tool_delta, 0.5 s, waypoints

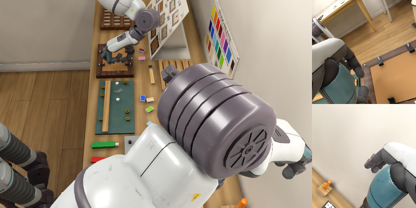R 164 448 233, 0 100 0, 94 0 34, 119, tips 21 -14 152, 30 130 154, 6 130 155. L -129 919 1000, -4 100 -1, 97 4 24, 10, tips 24 -37 133, 26 -80 136, 9 -54 93. Base. Camera 988, 3 76 64, 100 -4 0

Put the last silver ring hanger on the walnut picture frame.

R500500499500500500500 L436478512501503563501t500500500i500500500m500500500 B500500500
